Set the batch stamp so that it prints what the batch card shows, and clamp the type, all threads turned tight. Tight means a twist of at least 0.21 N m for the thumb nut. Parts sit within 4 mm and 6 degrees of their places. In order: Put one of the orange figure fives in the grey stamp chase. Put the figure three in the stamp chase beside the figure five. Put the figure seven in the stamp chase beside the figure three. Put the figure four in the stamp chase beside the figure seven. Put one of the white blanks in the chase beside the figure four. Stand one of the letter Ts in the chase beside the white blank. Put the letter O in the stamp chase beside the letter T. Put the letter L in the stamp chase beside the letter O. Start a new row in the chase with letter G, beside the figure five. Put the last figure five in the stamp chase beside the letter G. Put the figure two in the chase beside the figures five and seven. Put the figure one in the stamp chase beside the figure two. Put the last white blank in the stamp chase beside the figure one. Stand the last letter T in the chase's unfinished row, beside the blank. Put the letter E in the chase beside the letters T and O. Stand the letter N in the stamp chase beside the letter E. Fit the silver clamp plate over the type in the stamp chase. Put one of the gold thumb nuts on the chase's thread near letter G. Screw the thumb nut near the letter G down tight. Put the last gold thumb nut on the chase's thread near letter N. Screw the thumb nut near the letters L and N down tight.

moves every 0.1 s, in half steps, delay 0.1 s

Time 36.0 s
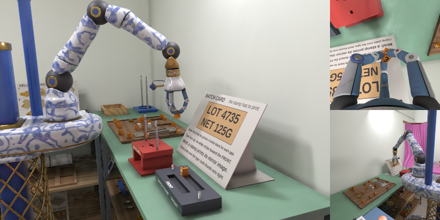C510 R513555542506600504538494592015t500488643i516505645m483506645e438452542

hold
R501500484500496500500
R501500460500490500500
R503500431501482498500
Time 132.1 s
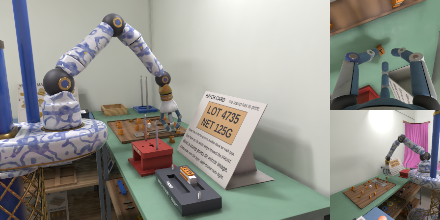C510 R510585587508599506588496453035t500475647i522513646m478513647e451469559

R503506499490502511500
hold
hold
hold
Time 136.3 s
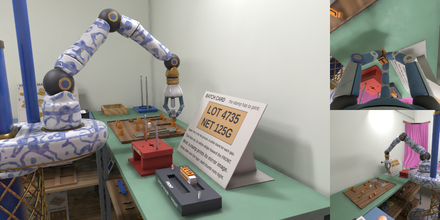C510 R512561573502600502578500437014t500483646i508505643m484511646e444455549

R504452459500516500500
R503470467500512500500i499499499m509489494
R505480468500512500500
R504484463500514500500
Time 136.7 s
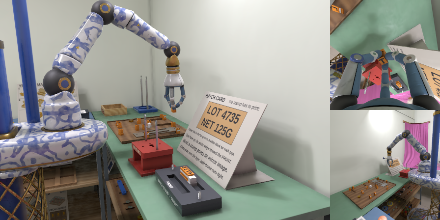C510 R512552565503600502570500429014t500483646i507505642m483510647e441451544

R503488455500518500500
R505494444500522500500
R508504424502530501500
R511510402503538499500
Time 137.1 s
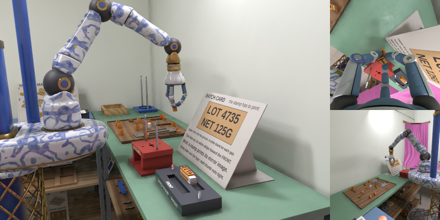C510 R514550554503600503559500419014t500483646i507505642m483510647e441449539

R511518390503542499500
R510522389503544499500
R509526391504544499500
R510526389504544499500
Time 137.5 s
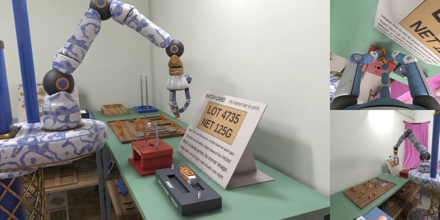C510 R516554530505600504530503405014t500483646i507505642m483510647e445449533

R510526389502544501500
R511526390502542501500i499501500m509488494
R511528391504542499500
R509532391504544499500
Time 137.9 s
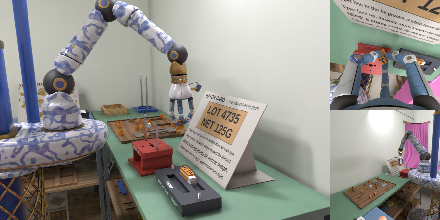C510 R518560509506600505502505400014t500483646i507505642m483510647e451452528

R509536391504542499500
R511536391504542499500
R511536391504542499500
R511538391504542499500
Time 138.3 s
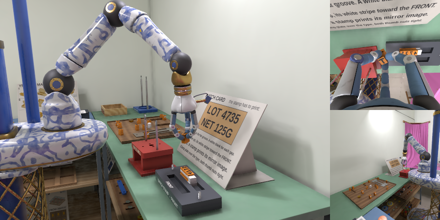C510 R521567486507599508470509405015t500483646i507506642m483510647e460459518

R511538391504542499500
R509538395504542499500e539554444
R508532405504538499500e533552448
R507528420504532501500
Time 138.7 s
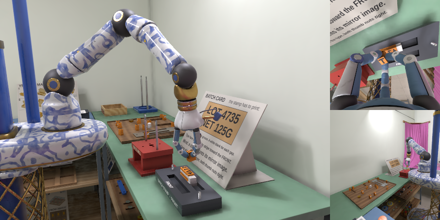C510 R523577460509599509439513422015t500483646i507506642m483510647e471472503

R505520443502522501500
R504514463501514498500
R502504484
R499500496t500508497i500499500
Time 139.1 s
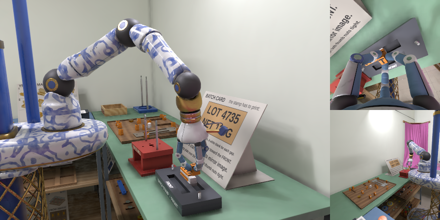C510 R524580448510599510428514432015t500483646i507506642m483510647e474478496

hold
hold
R500502500496494501500i499498499m510489493
R500506500493486502500
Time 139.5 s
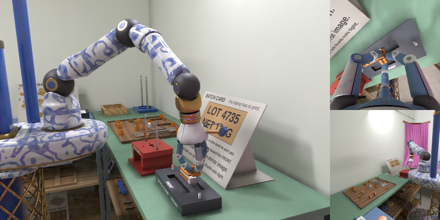C510 R524580448511599510428514432015t500483647i507505643m483510647e474477497

R500512500493486502500
R498518499496490501500i499500500m509489494
R498522499497494501500
R500524500
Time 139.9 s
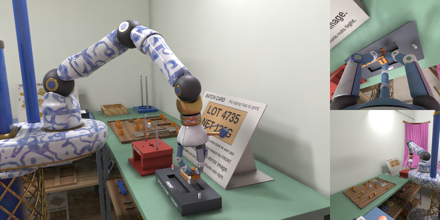C510 R524584448509599506435510425014t500482647i508504642m484509646e475479497

R500520500
R497514501
R496506501
R496504501
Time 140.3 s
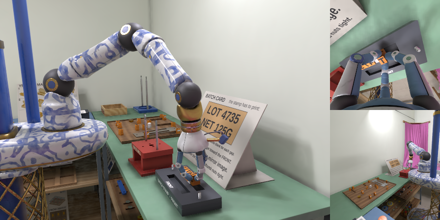C510 R524588448508599506435510425014t500482647i507504643m484509646e475481497

R499504502498500506500
R503506503495500513500
R505508504495500515500
R505510504495500515500
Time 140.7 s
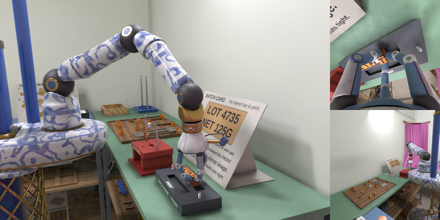C510 R524589448504600504435506425014t500482647i507504643m484509646e477483498

R503508503
R502506501
hold
hold
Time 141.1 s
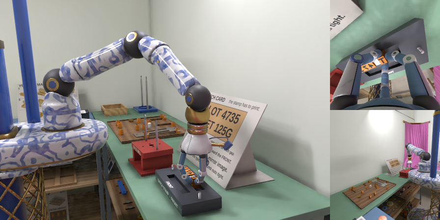C510 R524590449497600502434500424014t500482647i507504643m484509646e479487500

Rt500507497m507492496
Rt500502499m502497499
Rt500499500i501500500m499500500
Rt500498500i501501500m499500500
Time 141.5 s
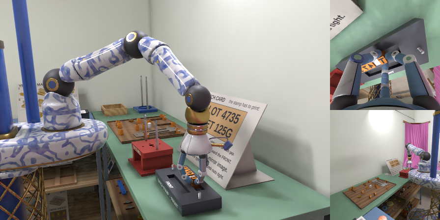C510 R524590449497600502434500424015t500482647i507505643m484510646e479487500

Rt500498500i502501500m499500500
Rt500497500i503502501m498500500
Rt500494500i507504502m495502500
Rt500496500i509505503m494502500
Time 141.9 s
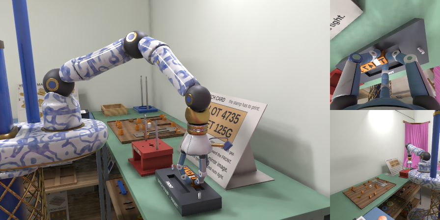C510 R524591449497600502435500424019t500479647i509506643m482511647e479487500

Ri509505503m496502500
R500500500m499500500
Ri504502501m502499500
hold
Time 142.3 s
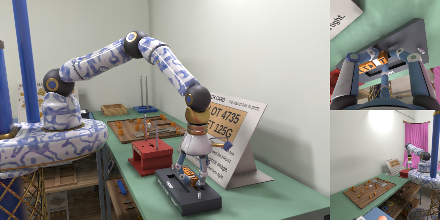C510 R524591449497600502434500424033t500475647i519511646m477513647e479487500

hold
R500480500
R501460504500498500500t500499499i502501500m499501500
R497450520500486500500
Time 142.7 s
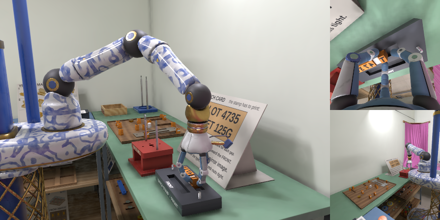C510 R524587449497600502435500424033t500475647i521512646m479512647e478485501

R497446539502472501500
R496444560502458501500
R495444575502446501500
R493458585503440499500
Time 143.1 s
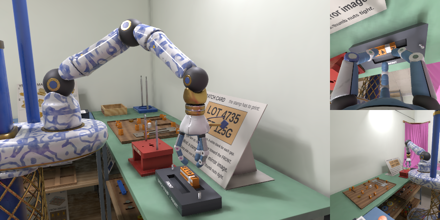C510 R523575461498600502460501408035t500474646i522513646m478513647e472473508

R491474590503436499500
R491486592502434501500
R491492592502434501500
R489496592502436501500
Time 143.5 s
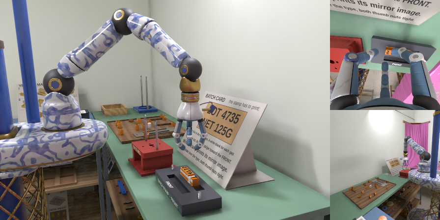C510 R521571481498600501508502400035t500474646i522513646m478513647e465464516

R487496591502436501500
R485494590503434499500
R486494588503434499500
R484494588502434501500
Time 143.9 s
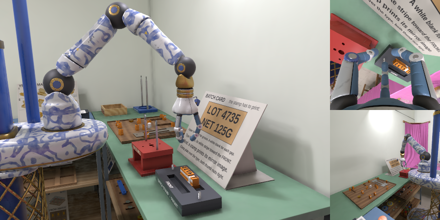C510 R518570500498600501554502416035t500474646i522513646m478513647e459458522

R481496589502434501500
R478496588502434501500
R476498585503434499500
R474500584503434499500
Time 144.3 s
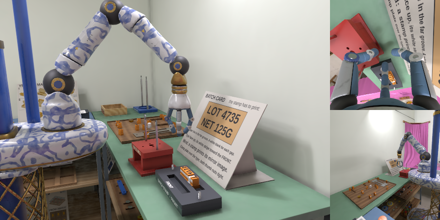C510 R514569519498600501588502453035t500474646i522513646m478513647e453454527

R473504584502432501500
R470504585502432501500
R468504584502434501500
R465504581503434499500
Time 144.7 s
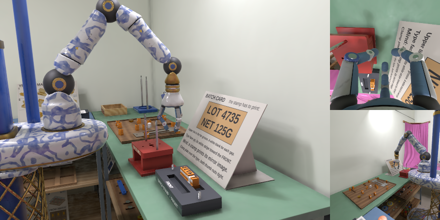C510 R508570536498600501600502496035t500474646i522513646m478513647e450452529

R461506580503432499500
R460506577502432501500e483496524
R457506578500434500500e485498524
R456508578500434500500e489498519
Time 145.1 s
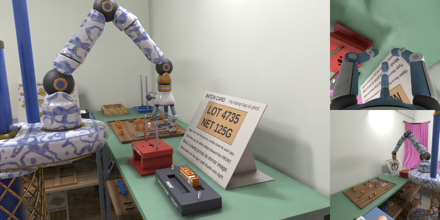C510 R498572555499600500586501551035t500474646i522513646m478513647e446451535

R452510574502434501500e491500518
R451512572502434501500
R449512573503432499500
R447512571503432499500
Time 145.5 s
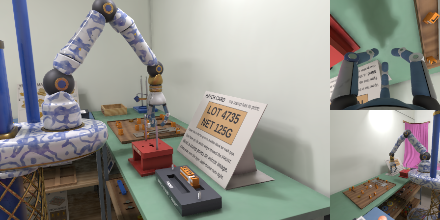C510 R489574569499600500556500583035t500474646i522513646m478513647e444451538

R444512569502434501500
R442512569500436500500
R440512568500434500500
R438512567502434501500
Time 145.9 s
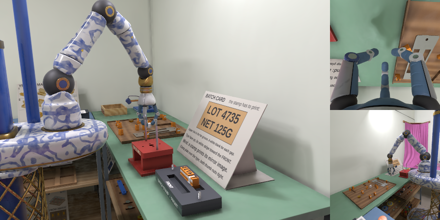C510 R475577586499600500502500600035t500474646i522513646m478513647e442452545

R437512565502434501500
R438510563501434498500
R435510564501436498500
R433512563502436501500
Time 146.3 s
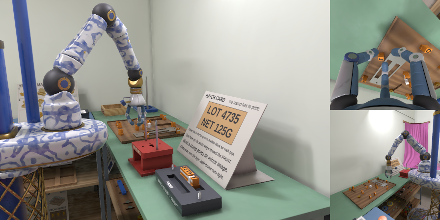C510 R461580600500600500454500589035t500474646i522513646m478513647e440455552

R434512561502436501500
R434512561500436500500
R433512559500436500500
R439510553502444501500
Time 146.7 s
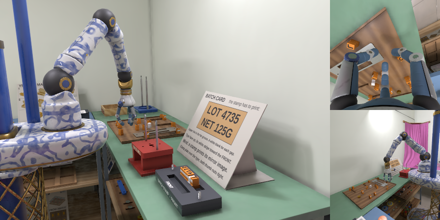C510 R447582614500600499417500556035t500474646i522513646m478513647e439460559

R448508545502452501500
R463506533502464501500
R477504522501478498500
R488502509500490500500
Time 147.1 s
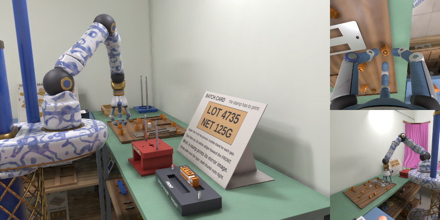C510 R438584621500600500406500533035t500474646i522513646m478513647e438463564

hold
R500500500502500501500
hold
hold
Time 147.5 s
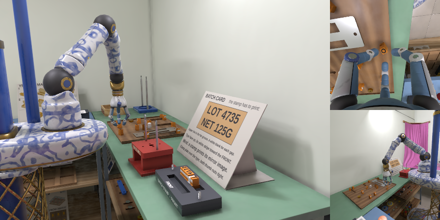C510 R437584622500600500405500530035t500474646i522513646m478513647e438463565

R497512497
R496526494
R495532496
R497532497
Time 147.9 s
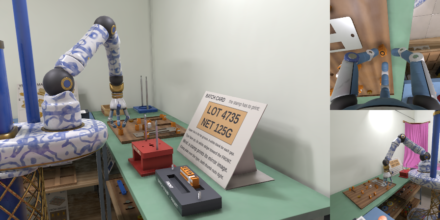C510 R437588621500600500405500530035t500474646i522513646m478513647e438464566

R499530497
R500524500
R500514500
hold
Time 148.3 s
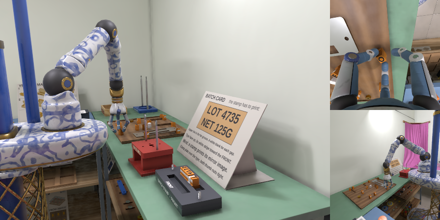C510 R436594621500600500405500530035t500474646i522513646m478513647e438468569

hold
Rt500502500i498499500m503498500
Rt500507500i493496500m508496500
Rt500511500i490494500m511494500
Rt500511500i490494500m511494500
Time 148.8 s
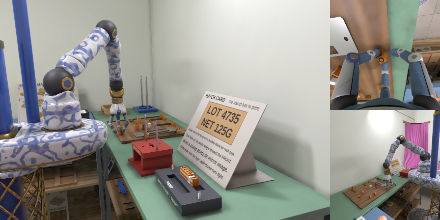C510 R437594621500600500405500530027t500479646i519511647m482511647e438468569

Rt500502500i498499500m502498499
Rt500502498i498499498m505494496
Rt500505496i495497496m509491493
Rt500508496i493496495m510491493
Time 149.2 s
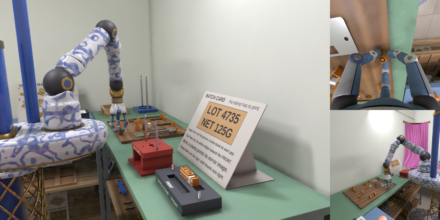C510 R437594621500600500405500530019t500481647i512507646m485510647e438468569

Rt500508496m508492494
Rt500510496i496498498m508490495
hold
Rm507489496
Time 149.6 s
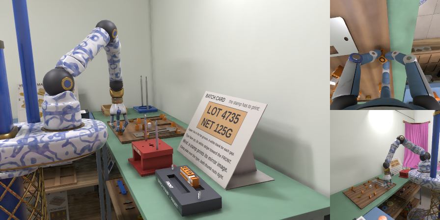C510 R437594621500600500405500530014t500481646i508505643m487511646e438468569

hold
R500496500
R500480500i498498499m507488495
R500464500
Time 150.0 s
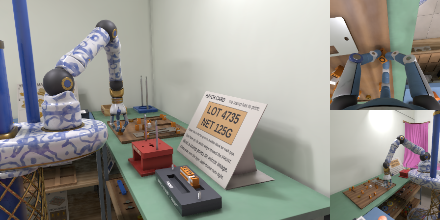C510 R437592621500600500405500530014t500481646i507505643m487510647e438467568

R501452498500502500500
R504450495500506500500
R519462483498518499500m507487495
R534476470500532500500
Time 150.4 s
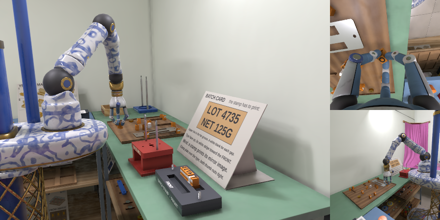C510 R437583620500600501406500534014t500481646i507504643m487510647e437462564

R550484456501546498500
R560486445501558498500
R562486439500562500500
R564486438502562501500i499499500m508487494
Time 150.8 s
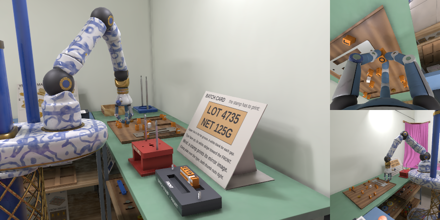C510 R450579608501600501429500570014t500481647i507504643m486510647e438456555

R564486438503562499500
R564486438501564498500
R562486439501564498500
R561486437503564499500
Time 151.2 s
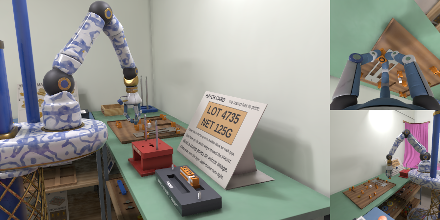C510 R464576595503600502469499595014t500481647i507504643m485509647e438451547

R561484437503564499500
R559484436502564501500
R557486435502564501500
R558486433503562499500
